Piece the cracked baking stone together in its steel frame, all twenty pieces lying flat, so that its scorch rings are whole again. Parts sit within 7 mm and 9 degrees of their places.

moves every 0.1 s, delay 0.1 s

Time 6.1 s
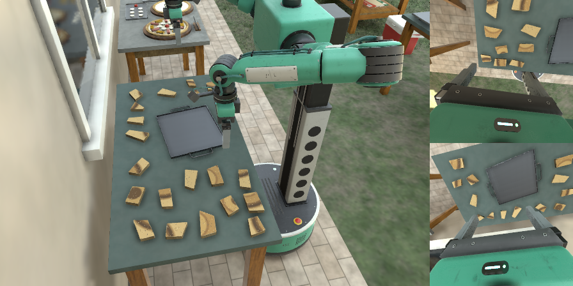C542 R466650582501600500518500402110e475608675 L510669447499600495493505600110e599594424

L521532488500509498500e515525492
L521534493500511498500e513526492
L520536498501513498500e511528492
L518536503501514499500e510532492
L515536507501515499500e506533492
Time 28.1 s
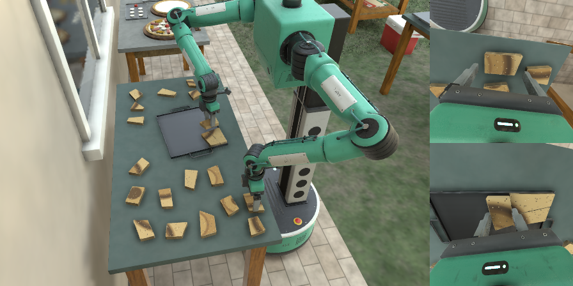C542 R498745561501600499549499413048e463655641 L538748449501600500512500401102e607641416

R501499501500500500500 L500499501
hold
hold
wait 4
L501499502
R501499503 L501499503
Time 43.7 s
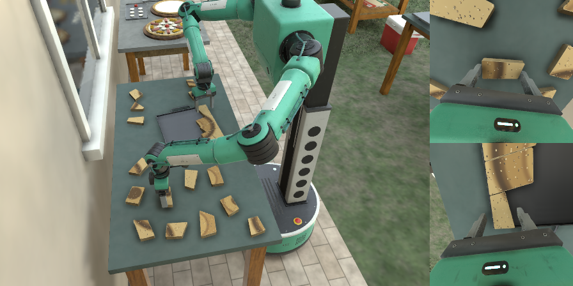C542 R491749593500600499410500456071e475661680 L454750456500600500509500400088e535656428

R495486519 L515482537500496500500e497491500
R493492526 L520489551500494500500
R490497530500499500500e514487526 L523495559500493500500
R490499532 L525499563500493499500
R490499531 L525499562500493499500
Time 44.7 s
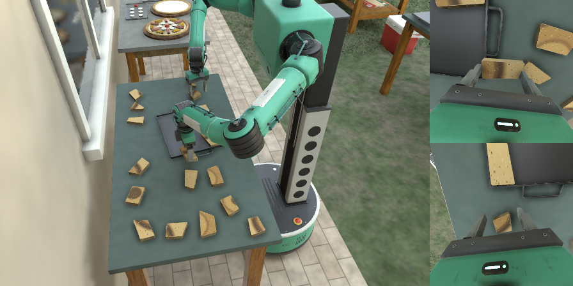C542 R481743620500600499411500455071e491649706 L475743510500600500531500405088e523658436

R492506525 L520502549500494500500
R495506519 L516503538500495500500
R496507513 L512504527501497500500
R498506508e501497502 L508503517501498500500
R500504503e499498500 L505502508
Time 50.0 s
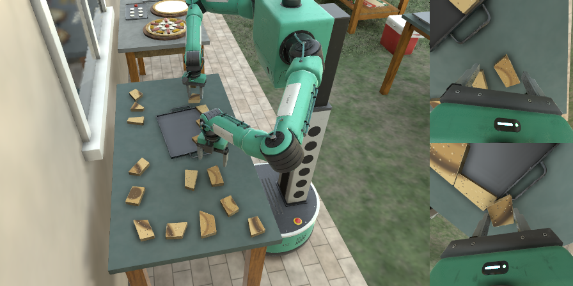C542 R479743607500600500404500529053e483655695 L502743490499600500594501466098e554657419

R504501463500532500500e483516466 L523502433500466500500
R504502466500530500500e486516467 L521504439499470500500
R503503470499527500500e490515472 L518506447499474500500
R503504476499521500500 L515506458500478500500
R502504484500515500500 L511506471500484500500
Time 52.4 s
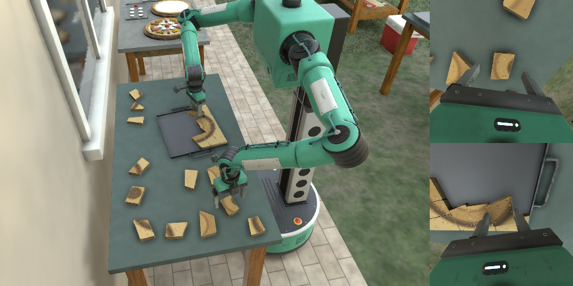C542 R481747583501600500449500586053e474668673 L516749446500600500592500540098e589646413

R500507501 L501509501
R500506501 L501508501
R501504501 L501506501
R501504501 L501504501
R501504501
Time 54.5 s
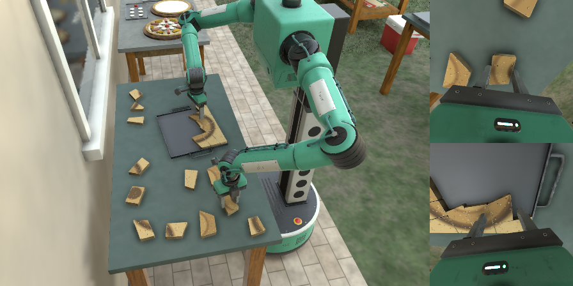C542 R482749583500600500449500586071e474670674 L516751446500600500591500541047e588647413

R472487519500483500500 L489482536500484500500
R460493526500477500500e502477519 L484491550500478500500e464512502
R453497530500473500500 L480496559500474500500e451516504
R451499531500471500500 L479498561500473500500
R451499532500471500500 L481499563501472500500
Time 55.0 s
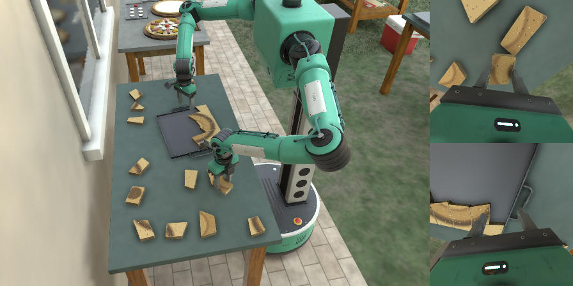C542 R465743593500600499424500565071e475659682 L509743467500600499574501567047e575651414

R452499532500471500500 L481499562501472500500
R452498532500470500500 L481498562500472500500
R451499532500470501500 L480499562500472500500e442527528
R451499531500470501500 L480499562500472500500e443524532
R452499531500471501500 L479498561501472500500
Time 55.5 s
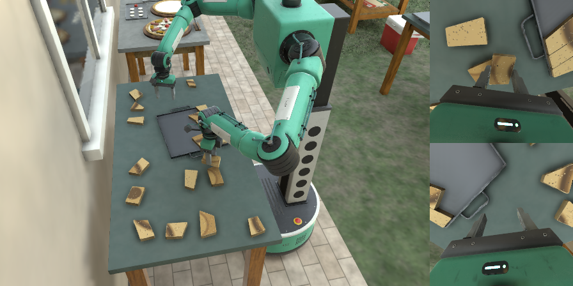C542 R438743609501600499401501516071e478654688 L498743500500600499531501595047e545665425

R451499532500470501500 L480498562501471501500
R451499531500470501500 L481500561500472501500
R453501530500471501500 L481501559500473500500e458524548
R457503528501473501500 L482501555500475500500e464520547
R463505523501477500500 L485502547500478501500e473517542
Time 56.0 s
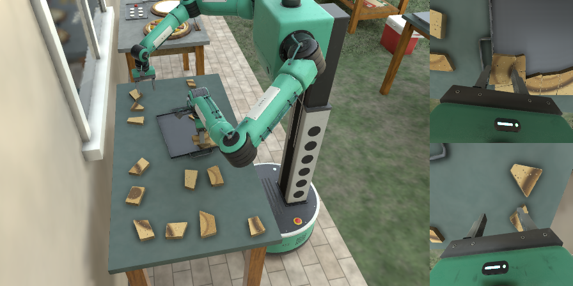C542 R411743626500600498407500463071e477654686 L486744533500600499479501598047e520679448

R471505518500482500500 L488503537501482501500e481513534
R479506513500486501500 L492503527501487501500e488511526
R487505507501491501500 L495502516501492501500
R495503503501496501500 L499502507500496500500
R499501500500498501500 L501501502
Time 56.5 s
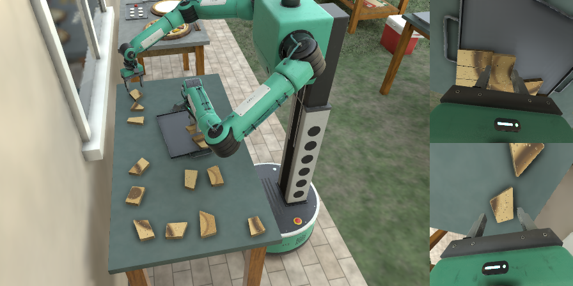C542 R396747635501600499423500436071e473657679 L480746552500600499452500587047e511686464

R501500500 L501500500
hold
hold
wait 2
R501498499
R501497497 L502499498
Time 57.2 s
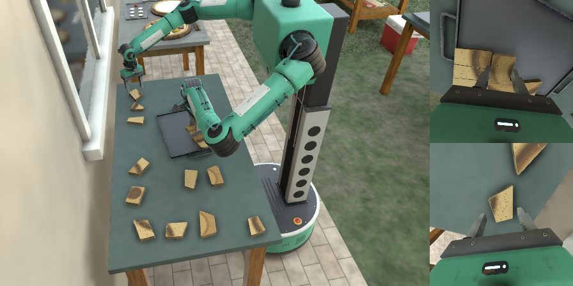C542 R396748636500600499424499435071e473658678 L480746553500600499451501587047e510686465

L502499497
R502498498
L501499499
hold
hold
hold
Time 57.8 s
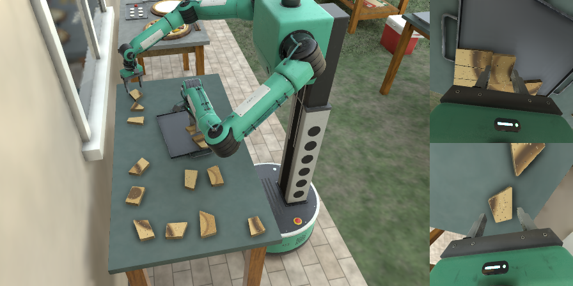C542 R396748635500600499424499435071e473658678 L480746552500600499451501587047e510686465

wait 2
R501502499 L501503499
R501506499 L501507499
R501508499 L501508500
R501508499 L500507500
R501507499 L501505500
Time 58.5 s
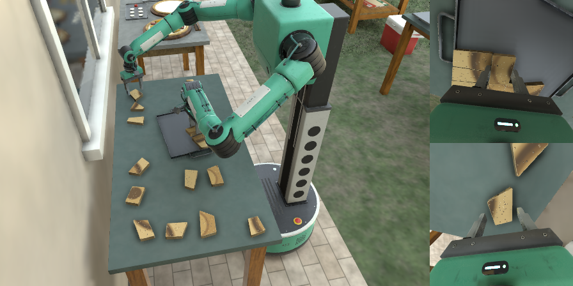C542 R396751635500600499424499435071e473659677 L480749552500600499451501587047e511687465

R501506500 L501504499
R502504500 L501505499
L502505499
R501499499 L504502499
L505500498
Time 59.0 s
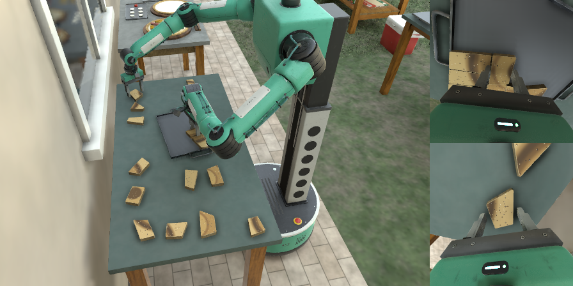C542 R396754635500600498424499435071e473661676 L480753552500600499451501587047e512689466

hold
hold
hold
L501499500501500500517
hold
hold
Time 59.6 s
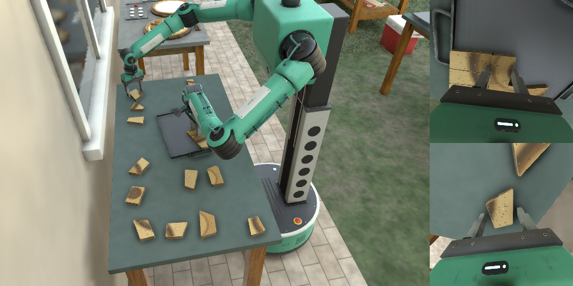C542 R395754635500600498424499435071e473661676 L481753552500600500451500587057e512689465

hold
L501496500
L501491499
L499485497
L496481494500498500500
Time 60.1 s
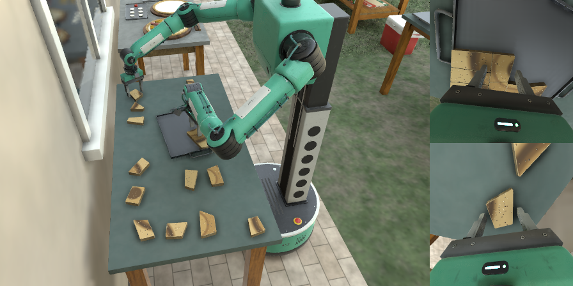C542 R395754635500600498424499435071e473661676 L481750552500600500451500587064e512689465

L485481484499495500500e497486491
L470486470500491500500e500484486
L457492459500487500500e503486483
L451497453500485500500e504489485
L449499450500485500500e503490489
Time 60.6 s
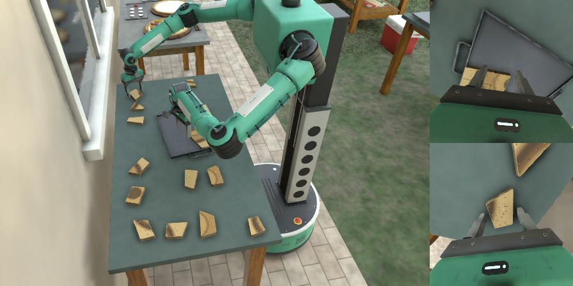C542 R396754635500600498424499435071e473661676 L465743538500600500438500578064e512682459

L448499448500485501500e500490493
L448499450500484501500
L449501452499485501500
L453504455499486501500
L459505461500488501500
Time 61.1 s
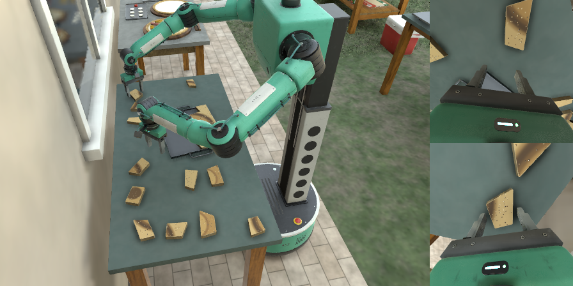C542 R396754635500600499424499435071e473661676 L437744511501600500418501558064e512677455

L468506469500490501500
L478507478499493501500e489497513
L486506487499496501500
L493504493
L499503498500499500500
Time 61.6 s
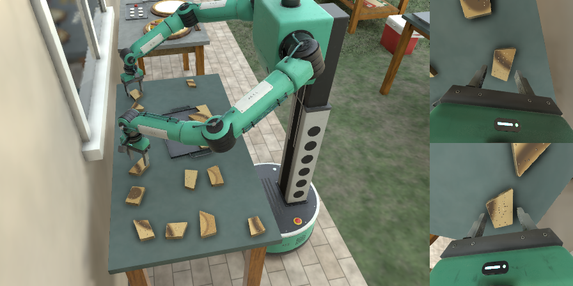C542 R395754635500600499424499435071e473661676 L423747498500600499411500545064e508676460

hold
L501499500
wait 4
L502499501
hold
hold
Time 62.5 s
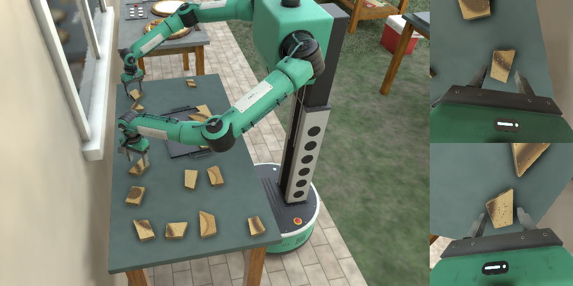C542 R395754635500600499424499435071e473661676 L423748498500600499411501545064e507676461

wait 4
L501503499
L501506499
L501509500
L501509500
L502508499
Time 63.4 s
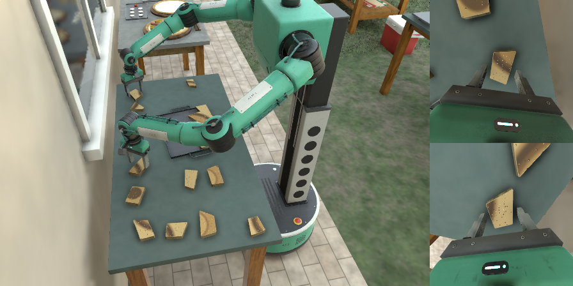C542 R395754635500600499424499435071e473661676 L423751498500600500411501545064e507677462

L502506499
L501504500
L501502500
hold
hold
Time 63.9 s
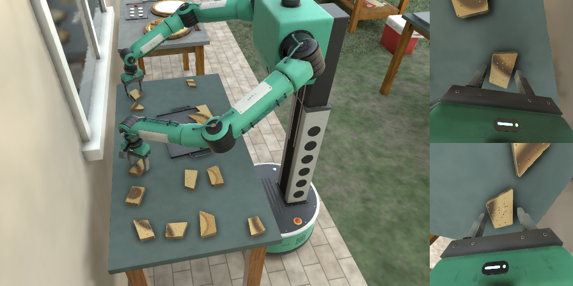C542 R395754635500600499424499435071e473661676 L423754498500600499411501545064e508679463

hold
L501499500500500500460
L501499500500500500460
L501499500500500500460
L501499500500500500490
L502495500500500501490
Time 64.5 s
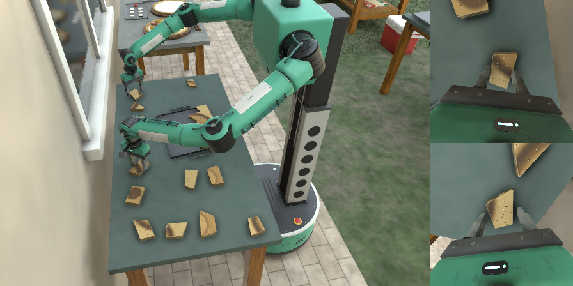C542 R395754635500600499424499435071e473661676 L423754498501600499411501545048e507679463

L502489500500500501490
L503482501500503500500
L507476503500507500500
L516476509500517500500
L529482518500531500500e507492485
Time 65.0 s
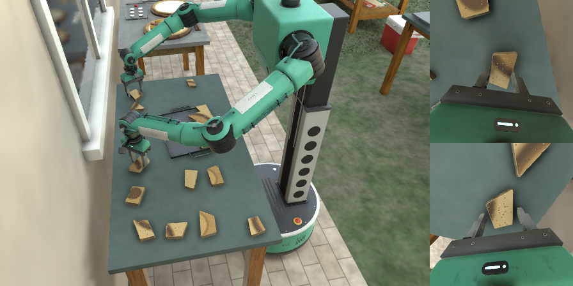C542 R395754635500600499424499435071e473661676 L424748498500600499413500549048e508677460

L540490525499543499500e509493484
L547496529500551499500e509496486
L549499531500555499500e509498488
L550499532500555500500e507498491
L549500532500555499500e504498495
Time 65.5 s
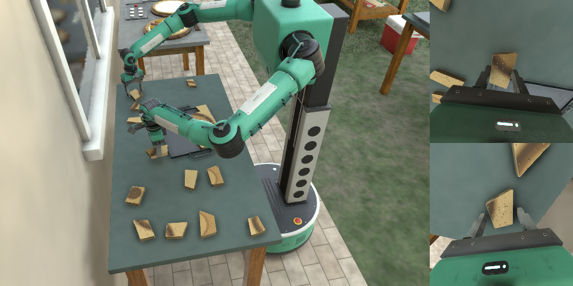C542 R396754635500600499424499435071e473661676 L444743511500600499474501597048e514674451

L548500531500554499500e502498497
L544502528500549499500e500498499
L539503525500543499500e498500502
L531504520500534500500e497500503
L523504514500525500500
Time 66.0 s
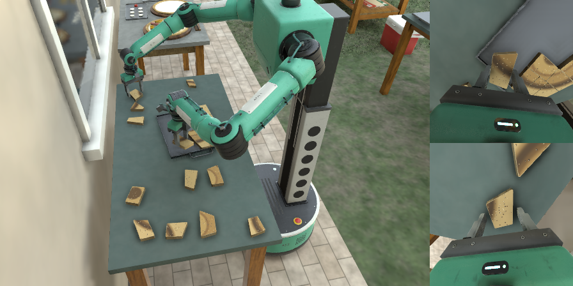C542 R396754635500600499424499435071e473661676 L468744527500600499563501578048e515673449

L515503508500516499500
L508502504500508499500
L504501502501503500500
hold
hold
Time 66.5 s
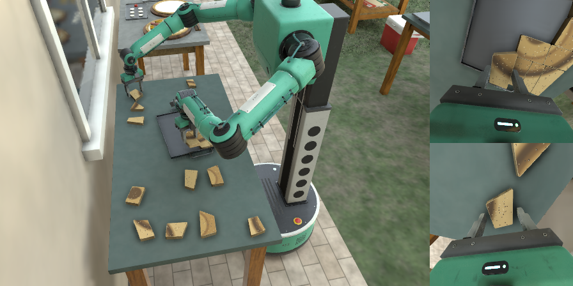C542 R395754635500600499424499435071e473661676 L475746531500600500582500558048e515673450

hold
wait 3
L501503499
L501506499
L501507500
L500506500
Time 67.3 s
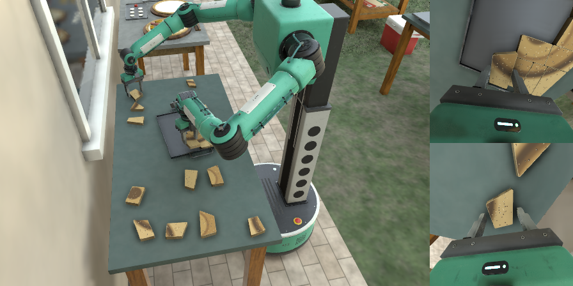C542 R395754635500600499424499435071e473661676 L475748531500600500581500558048e515674450

L501506500
L501505500
L501504500
L501504500
L504503500
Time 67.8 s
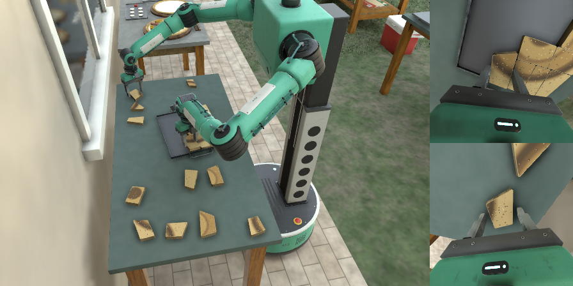C542 R395754635500600499424499435071e473661676 L475752531500600500581500558048e515675450

L505501499
L504499499
hold
hold
hold
R502499500501500500460 L501499500500500500521
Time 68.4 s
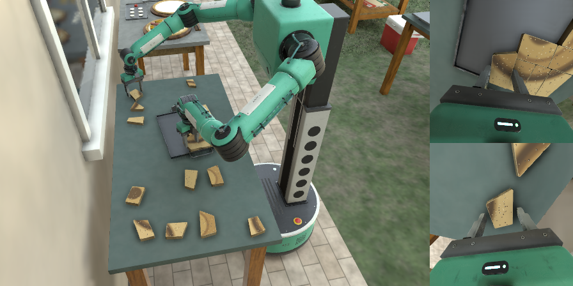C542 R395754635500600499424499435071e473661676 L476752531500600500581500558048e516676450

R502499500501500500460
R501498499500500500460
R501498500500500500490
R501495500500500500490 L501496499
R501489500500500500490 L501491499
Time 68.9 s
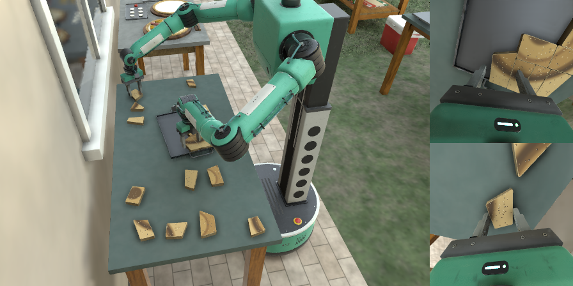C542 R396754635500600499424500435053e473661676 L476752531500600500581500558069e516676450

R504481498500502500500 L500486497500501500500
R509476495500505500500 L497481493500502500500
R520476489500513500500 L489481483500505500500
R536482481499523500500 L478486468500510500500
R550490473499532500500 L470493455500514500500
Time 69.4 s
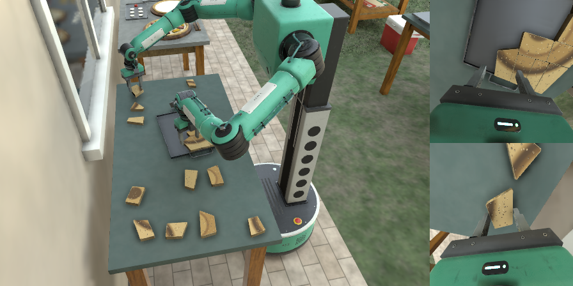C542 R399745633500600499418500442053e474656681 L473745528500600500584500555069e516672447

R558495469500538500500e508492516 L464497447500516500500e507483486
R561498467500540499500e505495511 L462499445500517500500e506484489
R561499467499541499500e505500508 L461499445500518501500
R561500468499541499500e503503504 L462499445500518501500
R562500467500541499500 L461498445499518501500
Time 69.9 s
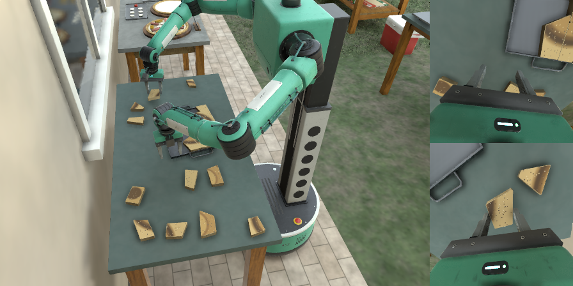C542 R429742617500600499400500507053e479652690 L454744501501600500596499528069e520664440

R561500468500541499500 L462500446499518501500
R559501468500540500500 L463502447500517501500
R555502471500537500500 L465503451500516501500
R549503474500532499500 L470505457499514500500
R539504481500526499500e495512486 L476507467499511500500
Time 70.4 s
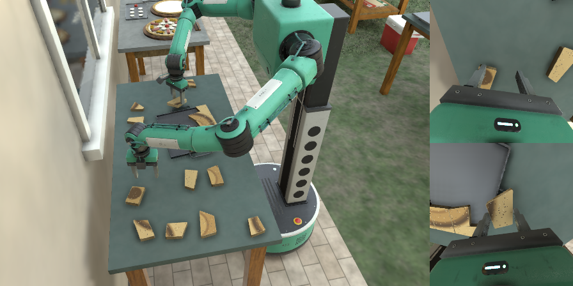C542 R460743600499600500431500572053e478657688 L433744472500600500600500496069e518662442

R528504486500519500500 L483507477499509501500
R518503491500512500500 L490506486499506501500
R510502496499506500500 L496504493
R504500499499503500500 L499502498
hold
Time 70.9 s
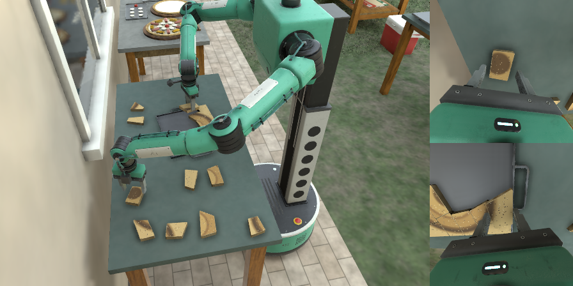C542 R474745593500600500456500590053e477663683 L425748460501600500598499483069e513664447

R501499500
L501499501
hold
R501499501
hold
R501500502
R501500502
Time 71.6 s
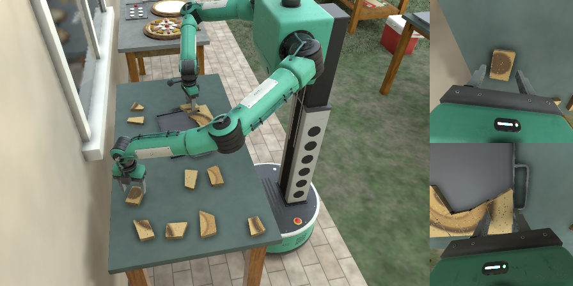C542 R474745593500600499457501590053e477663683 L425748459500600499598499483069e513665448

hold
R501499501
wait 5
R499502500 L501502500
R498505500501500501500 L501506500
R499506501 L501509501500501500500
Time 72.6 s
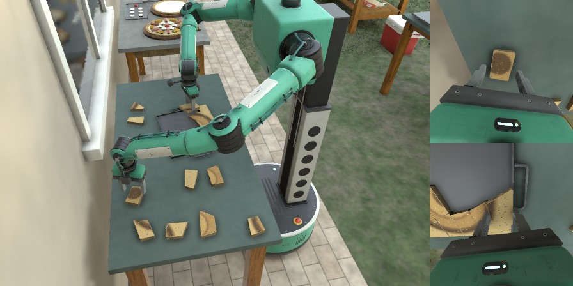C542 R473746594500600499457501590053e477663684 L425749459500600499598499483069e513665448

R501506501 L501509500
R503506500 L502507500
R504505500 L502505501
R502504500 L501503501
R501504500 L501502501
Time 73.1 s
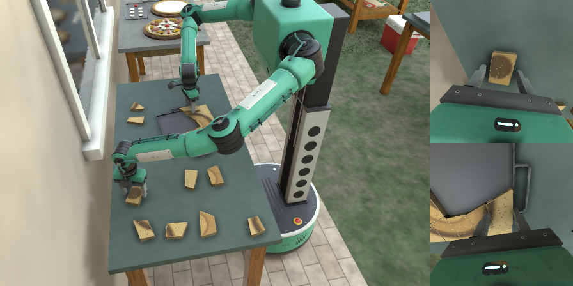C542 R474750593500600500457500590053e477665683 L425753459501600499598499482069e512667449

R501503500
R502501500
hold
hold
hold
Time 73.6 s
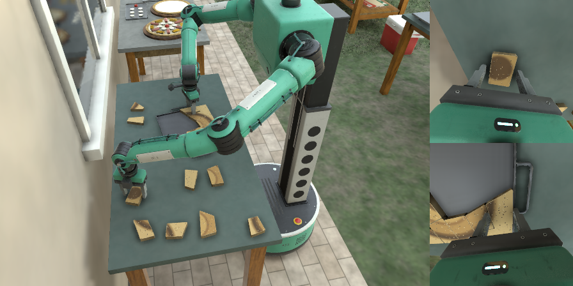C542 R474752593499600500457500590053e477666682 L425754459500600499598499482069e512668450

R501499501500500500510 L501499500500500500460
L501499500500500500460
L501499501500500500460
L501498501500500500490
R501496500 L501495501500500500490e497496502
R501492500 L501489500500500500490
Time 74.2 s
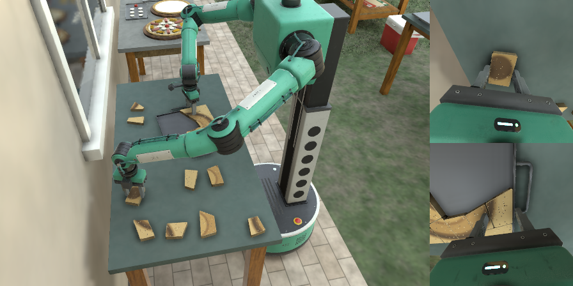C542 R474752593499600500457500590063e478666682 L425754459501600499598499482052e512668450

R499486500 L503481502500498500500
R497481500500501500500 L505475508500495500500
R489482498500503500500 L510476519500488500500
R478487495500505500500e494491493 L518482535500479500500
R468493493500506500500e492492488 L524490549500470500500
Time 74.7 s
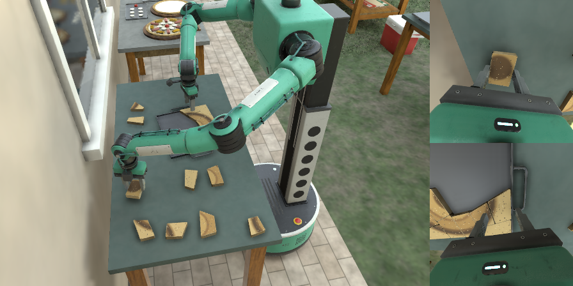C542 R472745593500600500459500591063e477663683 L426746463501600499600499491052e514663446

R463497491500507500500 L527496557500464500500
R462499491499508500500 L529499559501462500500e499504502
R461499491499508500500 L530499561501462500500e495505506
R462499491500508501500 L530498561501462499500
R462499491500508501500 L530499561501462499500
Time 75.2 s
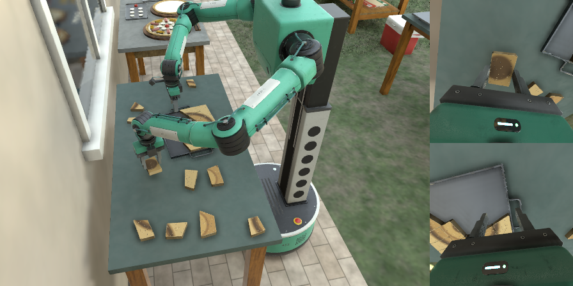C542 R452743588501600500471501596063e473661676 L440743492500600499585501552052e516663444

R461498491500508500500 L529499562500461500500
R462499492500508500500 L529499561500461500500
R462499491500508501500 L529499560500461500500e486515523
R462499491500508501500 L529499560501462500500e485516527
R462499491500507501500 L529499560501462500500e485518530
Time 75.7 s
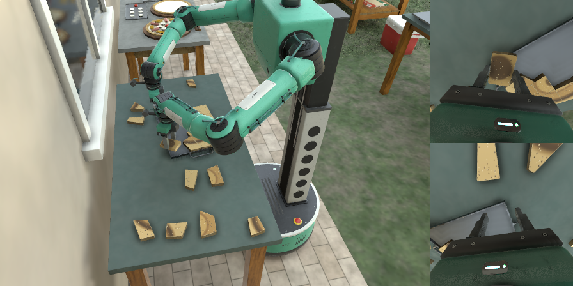C542 R431743583501600500486500599063e469662666 L455743525500600499531501595052e511670453

R463501491500507501500 L529500558500462500500
R466503492500507500500 L527501554500465500500
R470505493500506500500 L523503547501470500500
R477506494500505501500 L518504536501476500500
R484507495500504501500 L514503526500482500500
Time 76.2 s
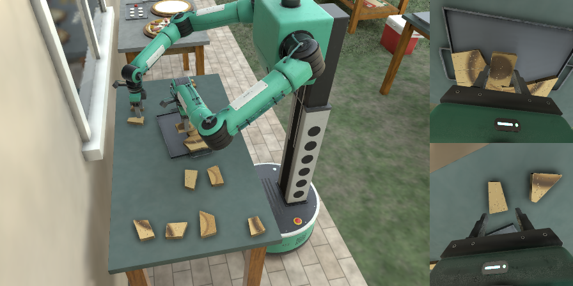C542 R411745578502600500499500600063e466664651 L469744555500600499467501594052e505681469

R491505498 L509502516500489500500
R496504499500501501500 L505502509500494500500
R499502499
L501500500
hold
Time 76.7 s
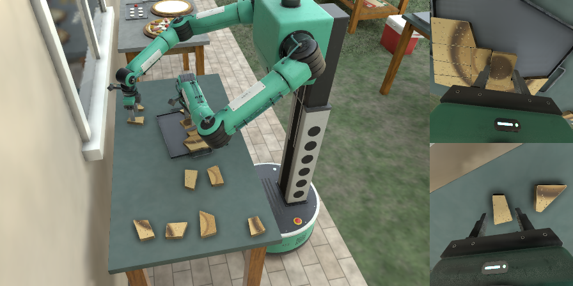C542 R406748577501600499503501600063e466666645 L474746563500600499449501586052e504686476

L501499500
hold
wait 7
R501502499 L501503500
R501506499 L501507500e500500500
R501508499 L501508500
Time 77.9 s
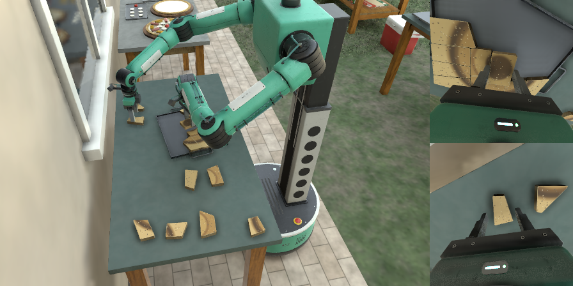C542 R406749577501600499503501600063e466666645 L474747563500600499449501586052e504686476

R501508500 L501506500
R501507500 L501505500
R501505500 L501504500
R501503499 L501504500
R502502499 L502504499
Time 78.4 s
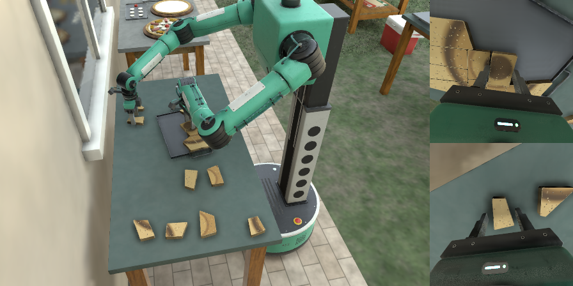C542 R406753577501600500503500600063e467668643 L473751563500600499449501586052e504687477

L503503499
L504501499
L504499499
hold
hold
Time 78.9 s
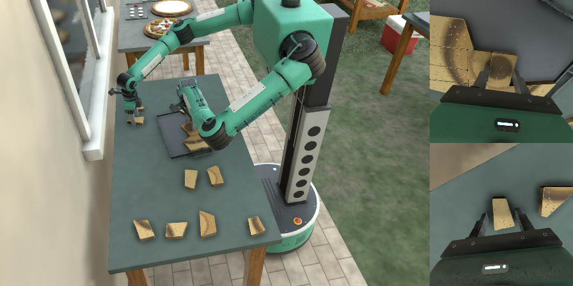C542 R406754576501600499503500600063e467669642 L474752563500600499449501586052e505688476

hold
L501499500500500500513
hold
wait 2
L501497500
L501491500
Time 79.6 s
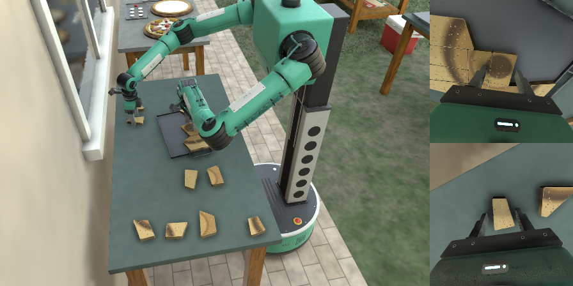C542 R406754576501600499503501600063e467669642 L474752563500600499449501586065e505688476

L502485498500499500500
L504481493500497500500
L508481481500491500500
L513486464500483500500e517495466
L519492450500477500500e527497455
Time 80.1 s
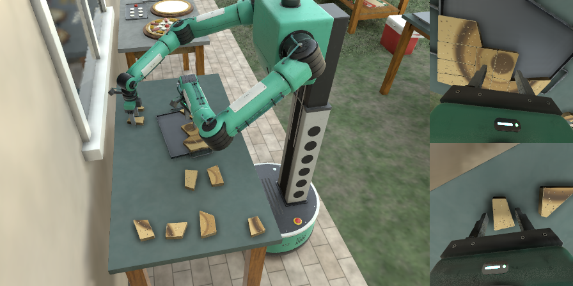C542 R406754577501600499503501600063e467669642 L476745559500600499444501583065e506686472

L522496442500474500500e536498449
R501499500 L523500439500472500500e542497449
L522500440500472500500
L523500441500472499500
L523499440500472500500
